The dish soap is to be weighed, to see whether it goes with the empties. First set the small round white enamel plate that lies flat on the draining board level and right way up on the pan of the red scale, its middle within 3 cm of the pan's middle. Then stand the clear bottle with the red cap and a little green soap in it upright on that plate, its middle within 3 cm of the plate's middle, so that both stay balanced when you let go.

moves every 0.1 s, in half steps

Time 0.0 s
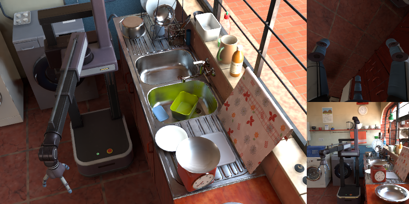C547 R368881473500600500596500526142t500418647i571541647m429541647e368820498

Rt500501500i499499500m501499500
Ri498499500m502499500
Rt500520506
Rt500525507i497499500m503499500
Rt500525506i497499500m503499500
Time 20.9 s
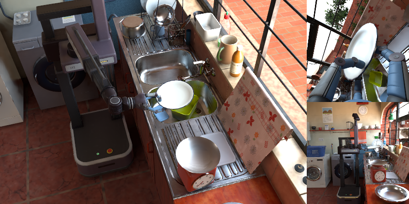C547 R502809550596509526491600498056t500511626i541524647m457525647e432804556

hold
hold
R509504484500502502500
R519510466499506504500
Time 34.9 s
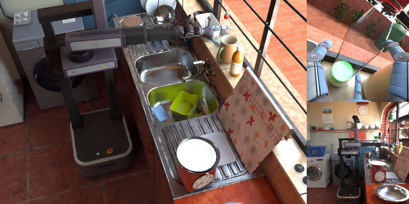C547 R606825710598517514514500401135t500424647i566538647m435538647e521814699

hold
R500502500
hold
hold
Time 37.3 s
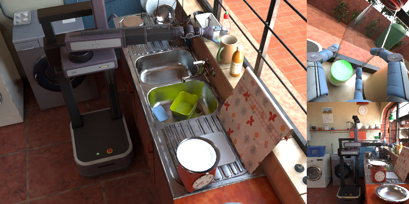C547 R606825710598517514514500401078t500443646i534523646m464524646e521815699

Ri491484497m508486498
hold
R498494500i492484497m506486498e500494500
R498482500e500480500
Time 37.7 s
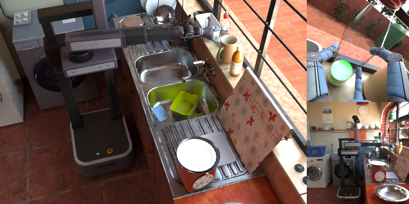C547 R606825710598517514514500401078t500442646i534521646m464523646e521814699

R500462500e500464500
R500442500i494484497m505487498e500450500
R500430500e500440500
R500430500e498438500
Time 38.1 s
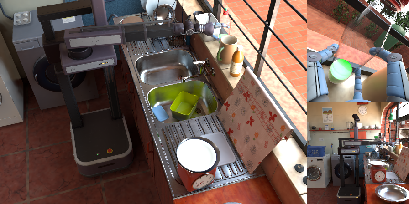C547 R606817710598517514514500401078t500441646i533521646m463521646e521808699

R500440500500500502500i495485497m505486498e500438500
R502458500e502454500
hold
hold
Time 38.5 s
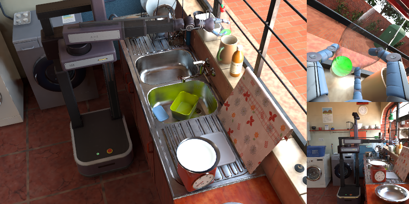C547 R605810710597517514514500401076t500441646i532519645m462520646e521799698

hold
R500500498
R491500495
R476500490
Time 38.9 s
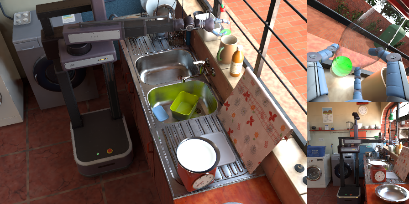C547 R605810710598517514514500401076t500441646i532519645m463520646e520799698

R454500482
R435500475
R420500469
R411500465
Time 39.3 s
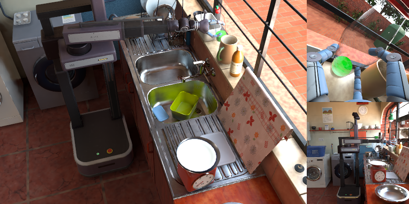C547 R595810706597518514514500401076t500441646i532519645m463520646e512799696

R411500465
R415498466
R428498472
R444500479
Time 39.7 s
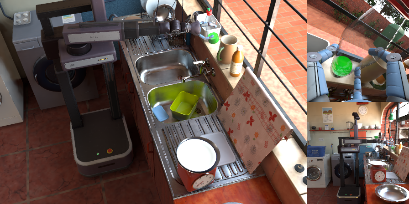C547 R582810701597517514514500401076t500441646i532519645m463520646e498799691

R461500484
R474500490
hold
R493500497i498488498m506488497
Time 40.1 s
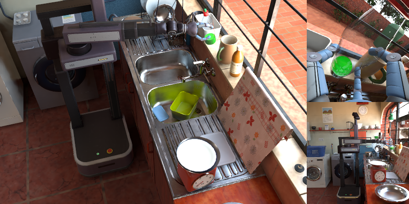C547 R578810699597518514514500401076t500441646i532519645m463520646e493799689

hold
hold
R498498498
R498488500e500490500
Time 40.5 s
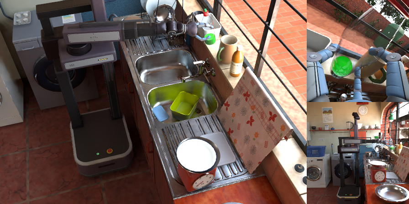C547 R578810699597518514514500401076t500441646i532519646m463520646e493799689

R498472500e500474500
R500452500e500456500
R500438500e500444500
R500434498e500440500
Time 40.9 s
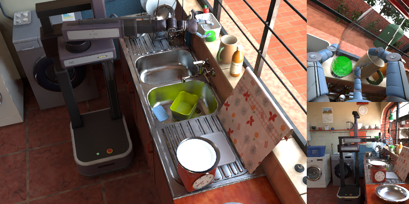C547 R578803699598517514514500401076t500441646i532519646m463520646e493794689

R500442498e500444500
R500462498e500460500
R500480500
hold
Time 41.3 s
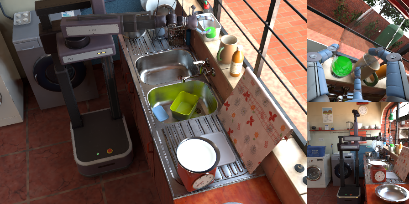C547 R578797699597518514514500401076t500441646i532519646m463520646e493786689

hold
hold
R488502488500502502500
R476504476500506502500
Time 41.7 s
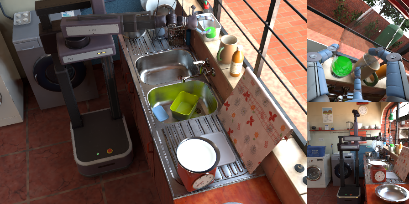C547 R577797698597518513514500401076t500441646i532519646m463520646e493786689

R458508457499510504500
R441510441499512504500
R426514424499516506500
R413516409499518508500
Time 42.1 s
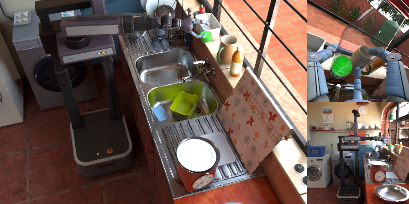C547 R568799689598521507507500400076t500441646i532519646m463520646e485786685

R411518398498522511500
R414518389498522511500
R425518381498522511500
R434518375500522510500
